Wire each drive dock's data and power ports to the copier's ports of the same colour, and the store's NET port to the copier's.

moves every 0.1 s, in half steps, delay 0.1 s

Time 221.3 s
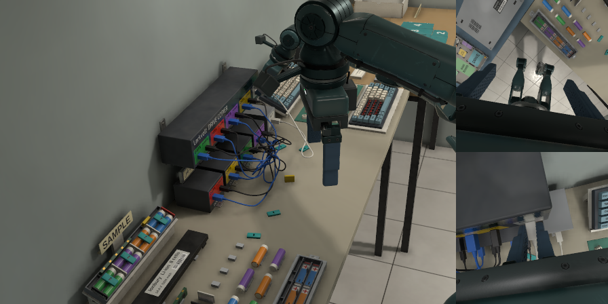C531 R509688641453586521542501591015e597653589 L525617427501600500494500600110e586585388

hold
hold
R500500500
R501490498
R504478498
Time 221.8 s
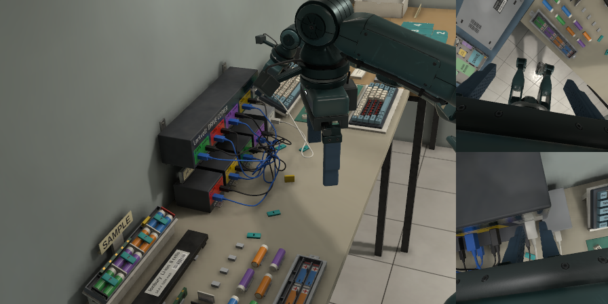C531 R510688641453586522542500591024e598653589 L525617427501600500494500600110e586585388

R504474498
R505476499
R515480490
R529480478
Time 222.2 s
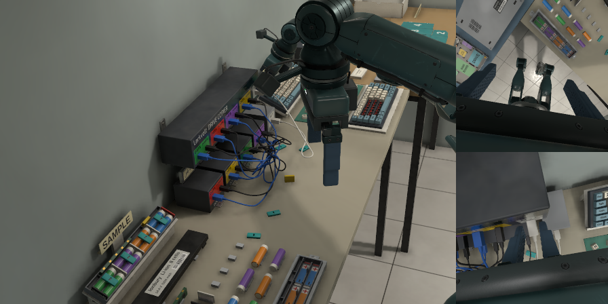C531 R511683641453586522542500591024e599651589 L525617427501600500494500600110e586585388

R548476459498500499500
R555474439498500499526
R540480417
R514490402
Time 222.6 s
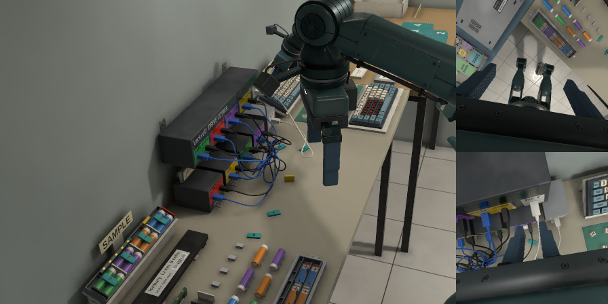C531 R519678633454586522542500591025e612648592 L525617427501600500494500600110e586585388

R496498393
R489500393
R486500394
R484500395
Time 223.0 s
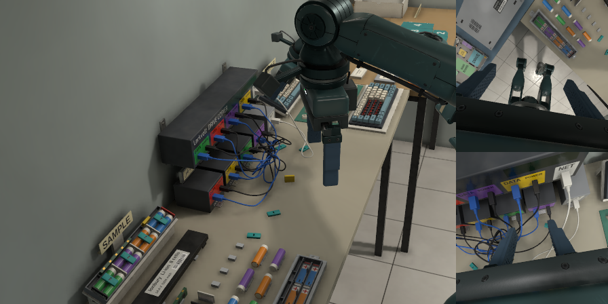C531 R520677612454586522542500591050e619645593 L525617427501600500494500600110e586585388

R485500405
R487500420
R492500444
R495500465
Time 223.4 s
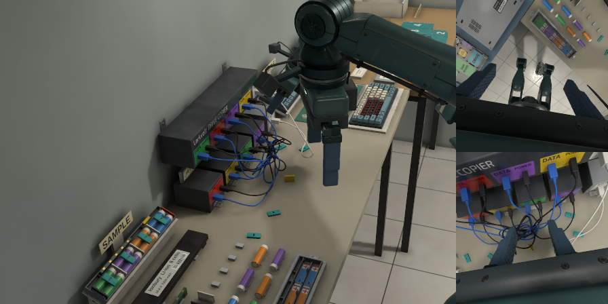C531 R517677592454586522542500591050e614647592 L525617427501600500494500600110e586585388

R498500485
hold
R500500500
hold
R501500498500500500530
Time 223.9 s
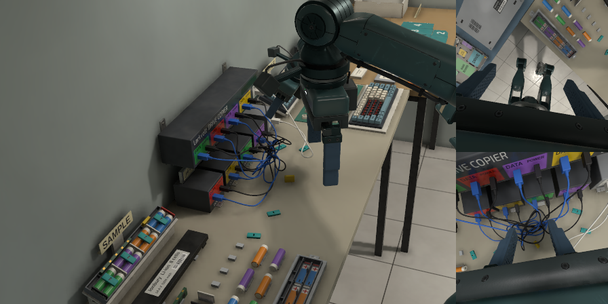C531 R516677587454586521542500591050e612648592 L525617427501600500494500600110e586585388

R511498490
R521492477
R535486460
R547482449
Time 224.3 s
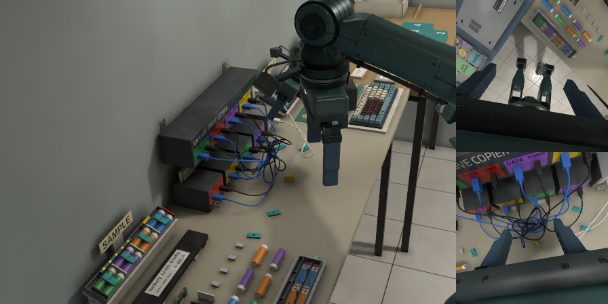C531 R518676585454586521542500591072e614647592 L525617427501600500494500600110e586585388

R557480439498500499500
R559480435
R555482439
R547484449
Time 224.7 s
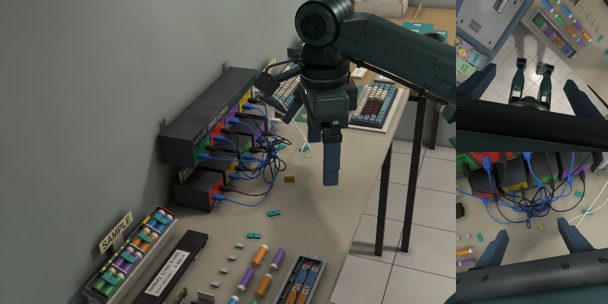C531 R529672572454586521542501591080e620644593 L525617427501600500494500600110e586585388

R533488464
R521492477
R509496489
hold
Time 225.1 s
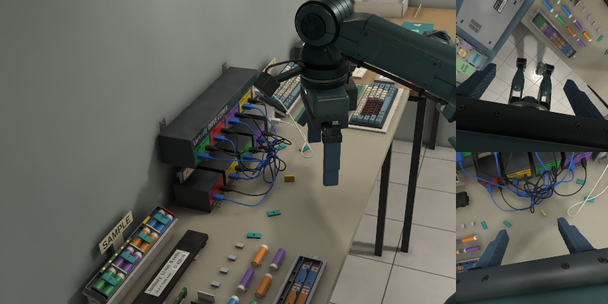C531 R536669564454586521542501591080e622643593 L525617427501600500494500600110e586585388

hold
hold
hold
hold
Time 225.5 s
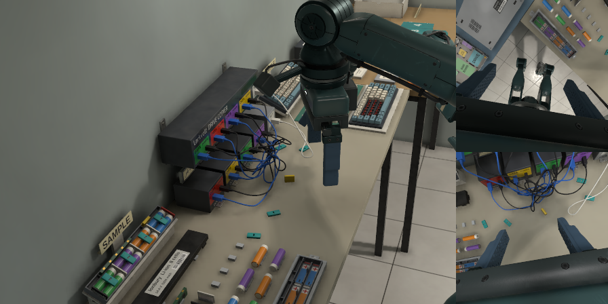C531 R537669564454586521542501591080e622643593 L525617427501600500494500600110e586585388

hold
hold
hold
hold
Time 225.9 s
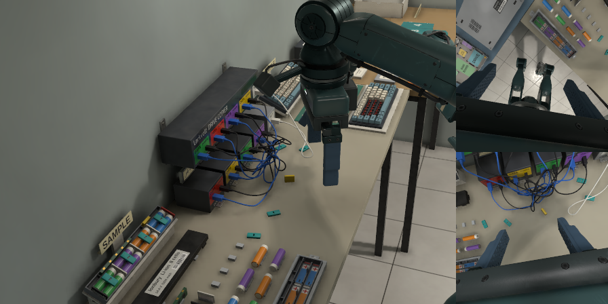C531 R537669564454586521542501591080e622643593 L525617427501600500494500600110e586585388

done
